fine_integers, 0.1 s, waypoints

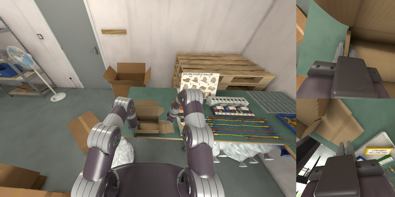R 493 -202 71, -4 0 -100, 79 -62 -3, 12. L 525 121 26, 60 6 -80, -1 -100 -9, 16. Base. Camera 20 0 840, 71 0 -70, 0 -100 0
49348,-20175,7137,-28095,-13662,547,1151,52498,12099,2556,-29048,652,-9605,1643,0,0,0

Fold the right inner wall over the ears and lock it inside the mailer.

49357,-24175,5137,-31078,-4491,229,402,52357,12188,1104,-28716,634,-9765,1371,61,66,-3
